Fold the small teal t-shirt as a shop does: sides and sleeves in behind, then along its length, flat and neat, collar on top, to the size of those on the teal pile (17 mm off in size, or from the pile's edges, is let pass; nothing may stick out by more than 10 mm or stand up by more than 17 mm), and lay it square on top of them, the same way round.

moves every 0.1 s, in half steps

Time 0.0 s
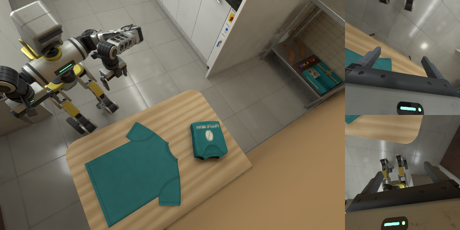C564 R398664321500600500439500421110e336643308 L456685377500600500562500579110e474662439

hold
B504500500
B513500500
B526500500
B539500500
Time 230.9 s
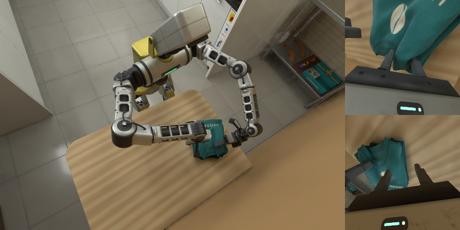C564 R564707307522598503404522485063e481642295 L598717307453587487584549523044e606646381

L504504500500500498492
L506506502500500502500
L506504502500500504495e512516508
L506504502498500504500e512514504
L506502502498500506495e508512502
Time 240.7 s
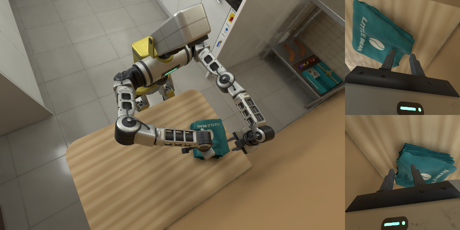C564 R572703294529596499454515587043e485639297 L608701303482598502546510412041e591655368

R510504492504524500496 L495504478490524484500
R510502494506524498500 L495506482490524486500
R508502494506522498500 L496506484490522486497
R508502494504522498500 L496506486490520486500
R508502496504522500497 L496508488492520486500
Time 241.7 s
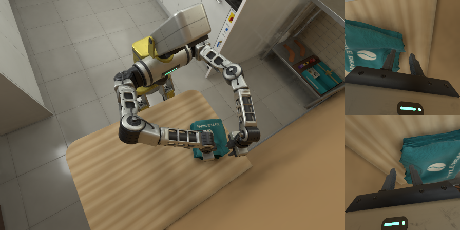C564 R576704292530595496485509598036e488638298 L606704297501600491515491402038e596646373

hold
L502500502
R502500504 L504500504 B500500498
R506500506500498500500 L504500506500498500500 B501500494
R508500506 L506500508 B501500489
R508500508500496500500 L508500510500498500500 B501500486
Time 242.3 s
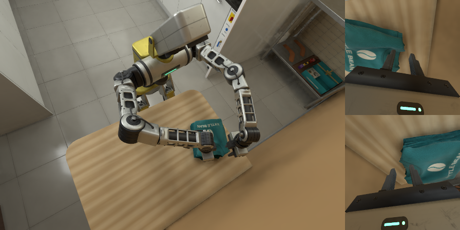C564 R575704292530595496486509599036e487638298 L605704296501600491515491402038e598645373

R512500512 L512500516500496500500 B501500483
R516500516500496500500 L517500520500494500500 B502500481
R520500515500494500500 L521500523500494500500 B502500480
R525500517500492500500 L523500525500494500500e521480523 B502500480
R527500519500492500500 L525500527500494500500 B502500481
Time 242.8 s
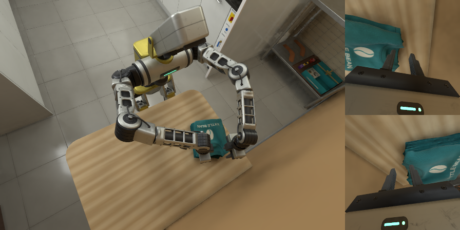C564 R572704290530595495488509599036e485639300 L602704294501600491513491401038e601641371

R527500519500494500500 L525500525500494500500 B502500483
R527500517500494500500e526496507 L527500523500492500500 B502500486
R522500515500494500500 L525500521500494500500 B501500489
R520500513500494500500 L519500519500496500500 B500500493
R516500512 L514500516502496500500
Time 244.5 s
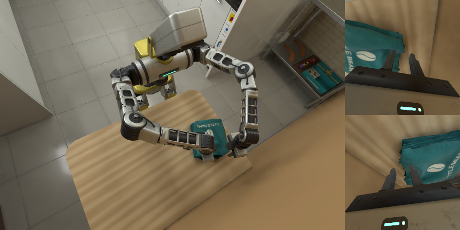C564 R576706292529596501485504599036e489642302 L606706297501600494516493401038e607640372

R500520496512500502500 L502516496506500502500e496522486
R500520498514500502500 L498518494504500500500
R500522496514500502500 L498520494506500500500
R502522496514500502500 L500520496506500502500
R502522498514500502500 L500520496506500502500
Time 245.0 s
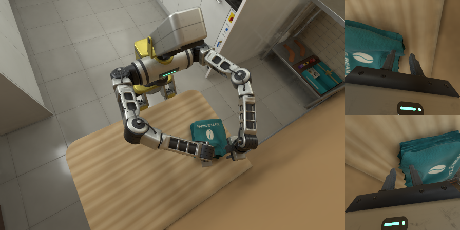C564 R576712291528595514485490598036e491648301 L606711295500600499516499401038e605645368

R502520500512500502500 L500520498506500502500
R500520500512500502500 L500520498506500500500
R500520500512500502500 L500518498506500500500
R498520500512500502500 L502516500506500500500
R500516500512500502500 L500516500504500502500
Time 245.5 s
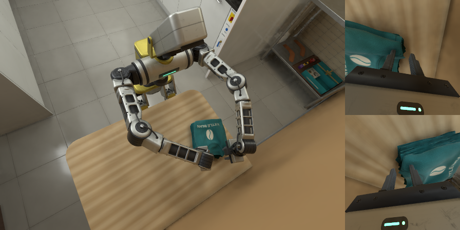C564 R576717291526593525485478596036e493655300 L606716295499600505516505401038e601651364

R500514500510500502500 L500514500504500502500
R502512500506500502500 L500510500
R500508500 L500506500
R500502500502500500500
hold
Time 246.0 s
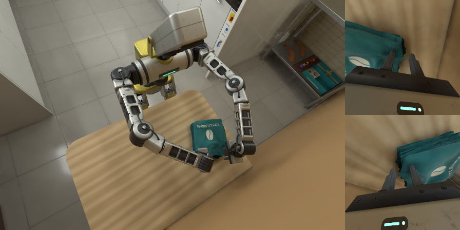C564 R576719291525592529485474595036e495658300 L606718295499600506516506401038e600653363

hold
hold
L500506500502500500500
L498508500502500498495
L498508502
L500502504500500500495
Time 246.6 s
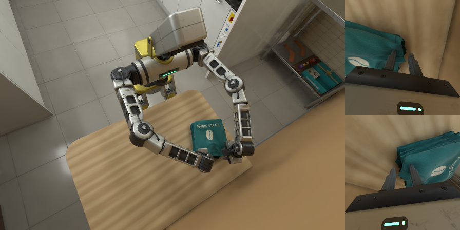C564 R576719291525592529485474595036e495658300 L605719295500600507516507402033e600653362

L500500504
L498500504500500500493
L500500506
L500500506500500500497
L498500506
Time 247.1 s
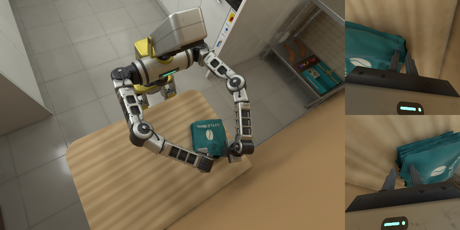C564 R576719291525592529485474595036e495658300 L605719297499600507516507402018e602652364

L500500504500500500495
L500500504
L500498504500500500496
L500496504
L498496502500500500495
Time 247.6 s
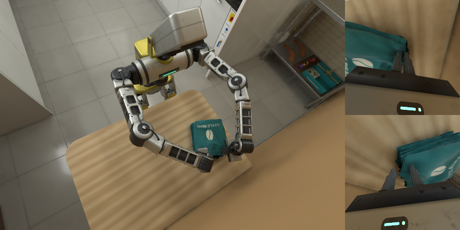C564 R576719291525592529485474595036e495658300 L605719298499600507516507402007e603651365

L498496502
L500496502
L500498502
hold
hold
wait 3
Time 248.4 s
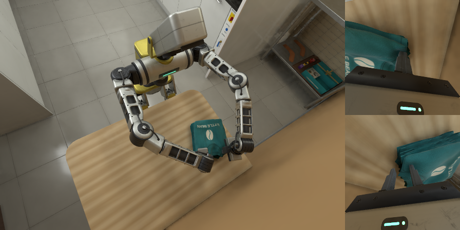C564 R576719291525592529485474595036e495658300 L605718298499600507516507402000e603650365

R500482500 L500486500
R500466500498498500500 L500470500500500500507
R500460500494490498500 L500466500500492502500
R498462500490484494500 L500470500498484502504
R498468500488480492500 L500476498498482502500
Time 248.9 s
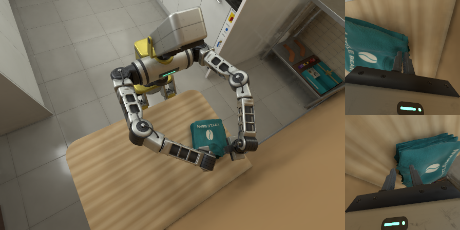C564 R576713291525593528480477595036e494654301 L605712298498600507520507402006e603647366

R498474500486476492500 L500478500498480504504
R498484500486474492500 L498486498498478504500
R498490500486474490500 L500492498500478504504
R496496500484474490500 L498496496500476504500
R494498500484474490500 L498500496498474502503
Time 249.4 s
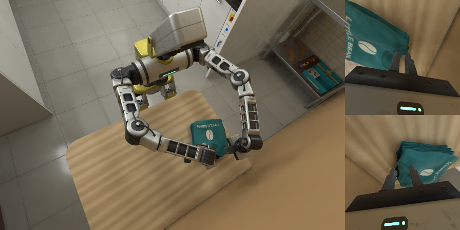C564 R575707291527594521457493590036e491651300 L605708298494600505539507408014e604646367

R494500500484472490500 L500500498498474502500
R494500500482472491500 L500500498498474504503
R494500500482472491500 L500500496498474504500
R494500500482470491500e482492497 L498500498498474504504
R494500500482470491500 L498500498498472504500
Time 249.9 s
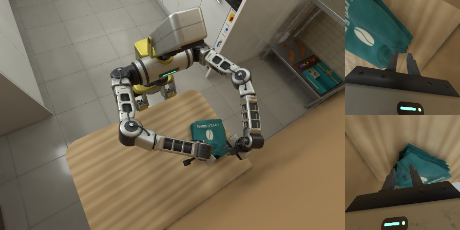C564 R573707291532594511432514572036e485649299 L605708297489599501563507422024e606645368

R494500500482470491500 L500500496498472504503
R494500500482468491500 L500500496498474504500
R492500500482470491500 L498500496498474504504
R494500502484470490500 L498500496498472504500
R494500500482470491500 L500500496498472504503
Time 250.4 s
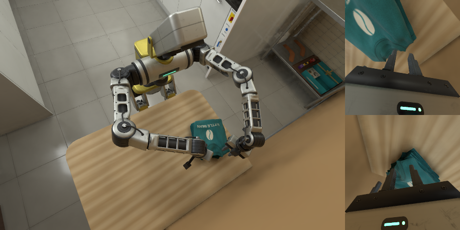C564 R572707291538592505417532546036e479650297 L604708296486599496581509442031e607645370

R494502500482470489500 L500500498498474504500
R494500500484472490500 L498500498498474504500
R494500500484472490500 L498500496498474504500
R496500500484472490500 L500500496498476502500
R494500500484474492500 L500500498498476502500
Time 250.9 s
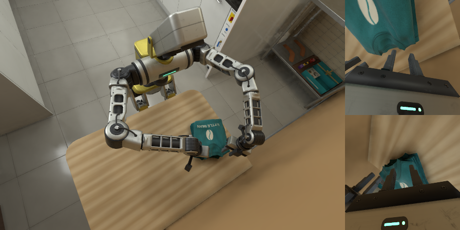C564 R570707291545589502412544518036e473651296 L604708295484598491592511461034e609643372

R496500500484474492500 L500500498498476504503e502488508
R496500502486476492500 L500500498498478504500
R498500500488476492500 L498500498498480502500
R498500500488478492500 L500500500498480502500
R498500500488482492500 L500500500498482502500
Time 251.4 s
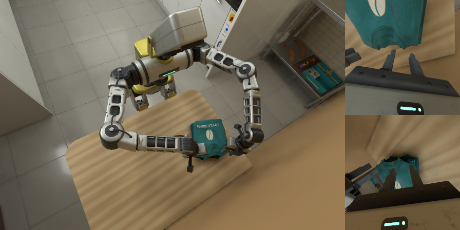C564 R569707291552585501415552488036e469654295 L604708295485598485598513483037e610641374

R500500500492488496500e494498500 L500500500500490502500
R500500500
hold
hold
L498504500
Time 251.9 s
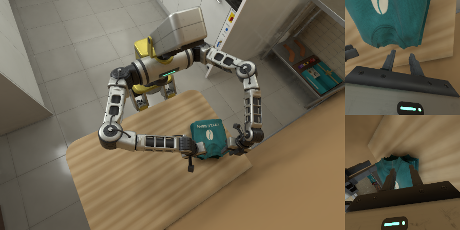C564 R569707292554584501417553482036e468653296 L604708295484598484598514488037e610640374

L498510500500498498497
L500514500e492494498
L500514500500496498500e488490496
L498516498498496496500e488488494
L498518500500496496500e488490494
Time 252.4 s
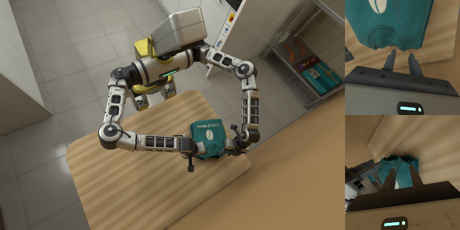C564 R569707292554584500417553482036e468653296 L603712295487598483599511491034e608639373

L498520500500496496500e486492492
L500520500e486494492
L500520498500498498500e486496490
L500518498500496496500e486494490
L498518500500496496500e488496492
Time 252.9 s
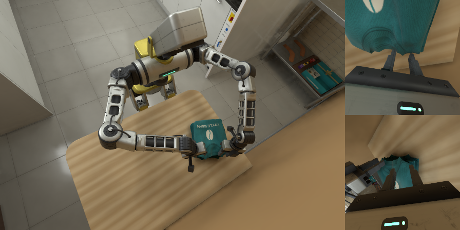C564 R569707292553585500417553482036e468653296 L603718294491598483599508494034e604637371

L500516500500496498497e492500494
L502512498e496504494
L502510498
L500506498
hold
hold
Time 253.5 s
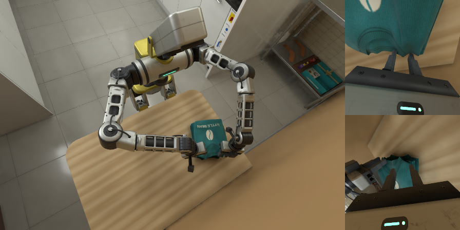C564 R569707292553585500417553482036e468653296 L603720294492598483600508495031e603638369

L500502500
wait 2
L498502504500506498500
L496504506500510498493
L498504506500508500500
L498504504500504500500
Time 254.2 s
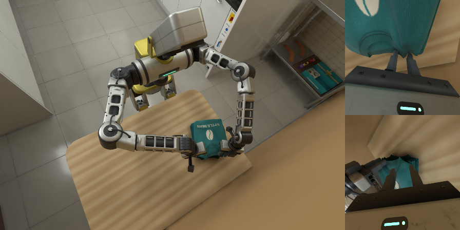C564 R569707292553584500417553482036e468653296 L603720295492598483599507490025e603637370

L498504502500502500500
hold
L500504502
L500504502500500500496
hold
hold
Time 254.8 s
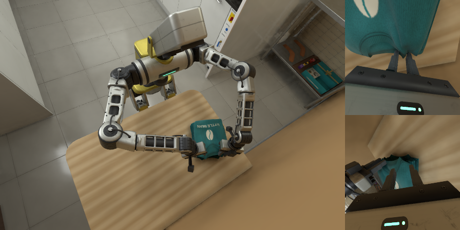C564 R569707292553584500417553482036e468653296 L603720295492598482599506489021e603637370

L498504502502500502500
L498504502502500502494
hold
L500504500500500500497
hold
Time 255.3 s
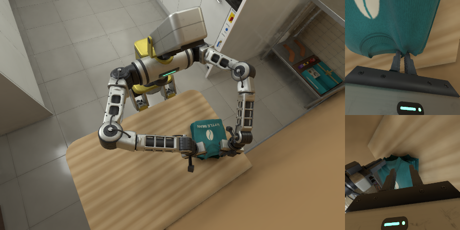C564 R569707292553584500417553482036e468653296 L603721295492598483599507489012e604637370

hold
L500504500500500500494
L500504500500500500494
hold
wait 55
R504502500500500504500 L500502500500502506500
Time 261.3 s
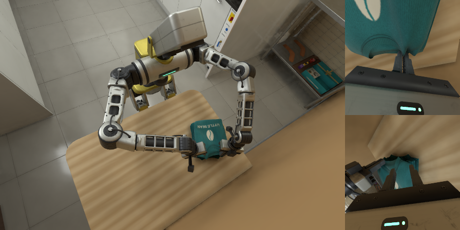C564 R569707292553584500417553482036e468653296 L603721295492598483599507489005e604637370

R510504498500502508500 L500500502500504510500e518518503
R514506498498502512500 L500498502500506512500
R514508500498502514500 L498496500500506514500e524526507
R516508500498500514500 L500494500501506518500
R518508499496500516497 L502496502501508518500
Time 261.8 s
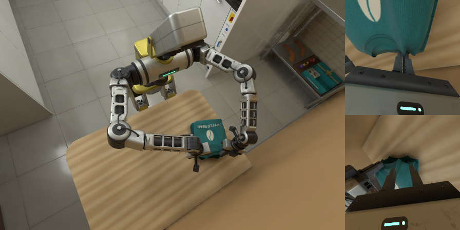C564 R573709291544590499412543482036e477652296 L603720295478596484597519484005e609643372

R516508500496502516500 L500494502501508518500
R516506498498502516500 L498492500501508520500
R516506498498502514500 L498494500501508520500
R516508500496502514500 L500496500503508518500
R512506500496502512500 L500494500502508516500
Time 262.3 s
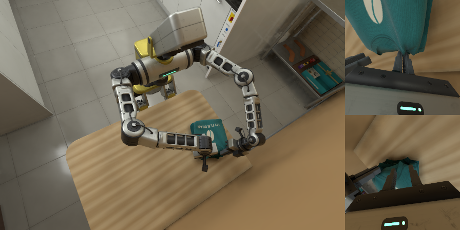C564 R577711291530595496406529483033e489651300 L603718296461591488590536477005e611651371

R510504500498500510500 L498494500500508516500
R506508500500500508500 L498496502500506514500
R504512500500500506500 L498498502500506510500
R502516500498500504500 L500498500500504506500
R502518500498502506500
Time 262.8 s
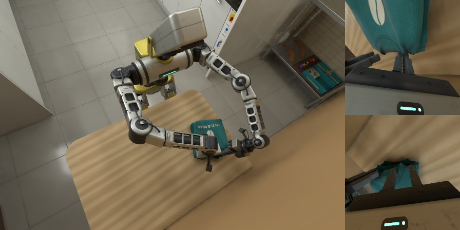C564 R579713291523597496404522483033e495651301 L602717296451586491585545472005e611656369

R504520500498502508500
R504520500498500508500
R504520500498500506500
R504518500498500506497
R502516500500500506509
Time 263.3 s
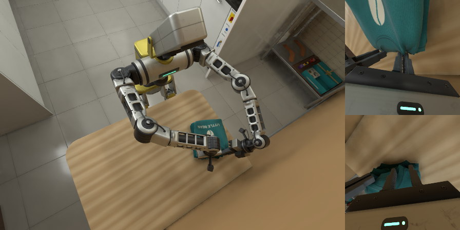C564 R580718291517598494403516483033e500654303 L602717296450586491584546472005e610656369

R502512502500500504500
R502510502
R500510500500500502500
hold
hold
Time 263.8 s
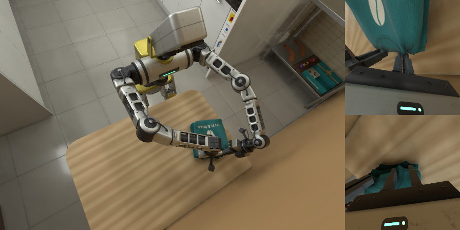C564 R580720291514599494402512483032e502654304 L602717296450586491584546472005e610656369

hold
hold
hold
L500502498
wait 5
R500506500
R502504500500500500493
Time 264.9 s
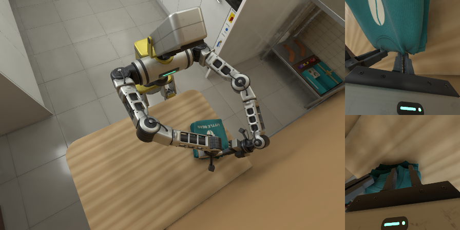C564 R580719291513599494402512483030e502654304 L602717296450586491584546472005e610656369

hold
hold
hold
R500504500500500498496
hold
hold
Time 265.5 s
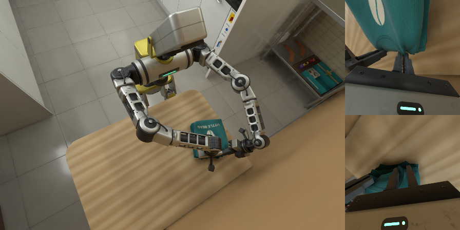C564 R580720291514599493402512483021e502654304 L602717296450586491584546472005e610656369

R502504500
R502504500500500500494
hold
hold
hold
R500504500500500498495
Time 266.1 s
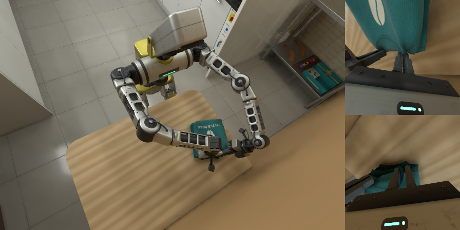C564 R580720291513599493402512483011e502654304 L602717296450586491584546472005e610656369

hold
hold
hold
R500506502500500500494
R500506500500500500494
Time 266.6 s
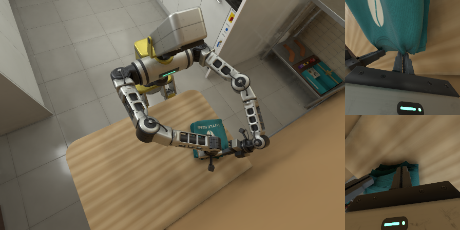C564 R580720291514599493402513484003e501654304 L602717296450586491584546472005e610656369

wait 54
R500498504500500498500 L500494502500502498500
R500492506500502494500 L500490502
R500486506500502490500 L500486504500502496500
R500480506498502490500 L498486506500504494500
R500476508498502488500 L498484508500504494500
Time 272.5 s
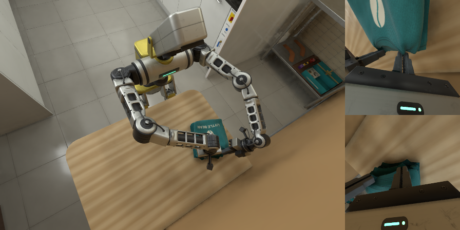C564 R580717292520598492403518485003e498652303 L602715297453588492585543470005e611653370

R500476510498502488500e476478495 L498482508500504496500
R500476508496502488500 L498480508498504496500
R500476510496500488500 L498482508498506496500
R498476510498500488500 L498484506500504494500
R500478508498502488500 L498484504500504494500
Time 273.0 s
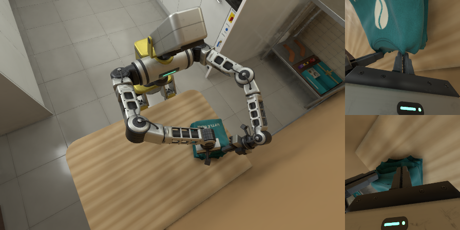C564 R580710295531594489406529485003e492647301 L602710299457590493586539467005e612648372

R500482506498502490500 L498486506498504496500
R502486506500500494500 L500488506
R500492502500500496500
L500498500
hold
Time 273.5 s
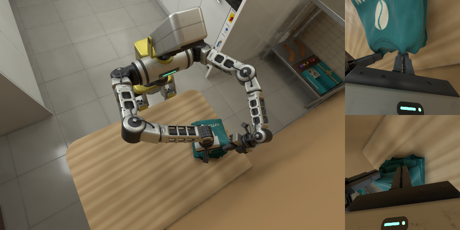C564 R580707295536592487407534485003e489646301 L601707300458590492586537465005e612645374

hold
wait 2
R498484510 L498484510500504500500
R497468522 L497468520
R495460526498498500500 L495460524500504498500
R495462526 L495462526500506500500
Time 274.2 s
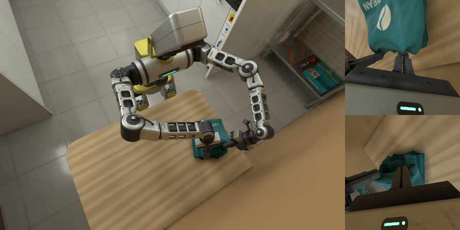C564 R579702299536592487407534485003e488642302 L601701303458591493585536463005e614641377

R497464526 L497464526500506500500
R497466528 L497466528500504500500
R495468530498498500500 L493466528500504500500
R493466532 L493468530500506500500
R493468534 L493468532
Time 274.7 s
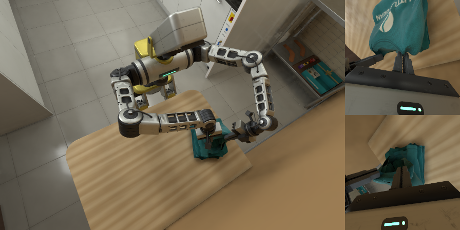C564 R578692307536592486407534483003e487636304 L599692311458591495584536458005e616634385

R495472534e496474512 L495470534502504500500
R493474536498498498500 L493474536502504500500
R493474538 L493476538500504502500
R493476540 L493476540500504502500
R493480542500498500500 L493478540500504500500
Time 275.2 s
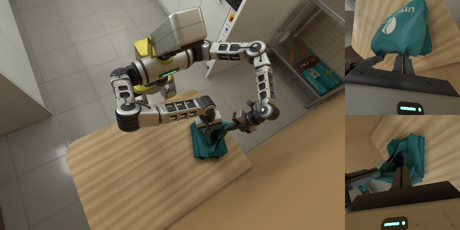C564 R576685318537592485408535482003e486630307 L597685321458591497582537456005e619628395

R491482540500498498500 L491482540
R491484540500498498500 L491484540502504500500
R493486540 L493486540
R493490540 L493490540500502500500
R493492538500498500500 L493492538500502500500
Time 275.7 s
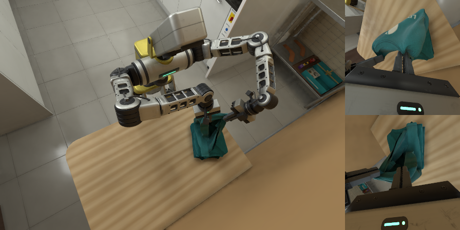C564 R574681329539591486409536481003e486626309 L595680332458591498581536454005e622625405

R491494538 L493494538
R491496536 L493496538500502500500
R493498538e504482514 L493498538
R493498538 L493498536500502500500
R493500536500498500500 L493500536
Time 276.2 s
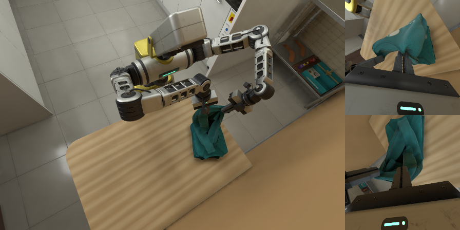C564 R572680340539591486409536480003e488622313 L593679343458591498580536452005e624625415

R493500536 L493502536502502500500
R493502532 L493500532
R495502520 L497500520500502500500
hold
hold
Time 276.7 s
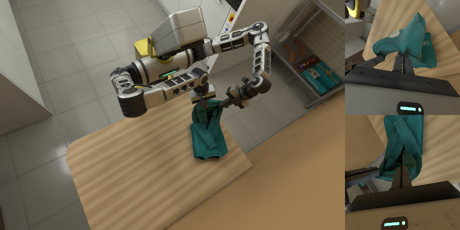C564 R571680346539591486409536479003e489620315 L592680349458591499580536452005e625626421

hold
hold
hold
hold
hold
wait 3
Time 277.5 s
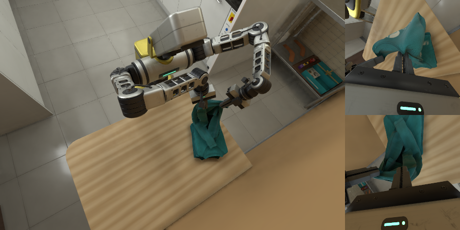C564 R571680346539591486409536479003e489620315 L592680349458591499580536452005e625626421

R500492500 L500494500e498490500
R500480500e500480502 L500480500e498478500
R500466500e500466502 L500466500e498466500
R500456502e500460502 L500454500e498458500
R500450502e498458502 L500450500e498456500
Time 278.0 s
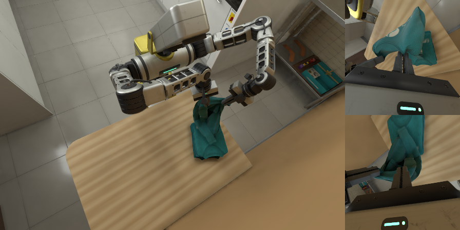C564 R571671346539591486409536479003e489614315 L592671349458591499580536451005e625619421

R500456500e498460500 L500454500e500460500
R500462500e500460500 L500460500e500462500
R500462500e500460500 L500460500e500460500
R498462500e500460498 L500462502e500460500
R498458500e500460498 L500460502e500460500
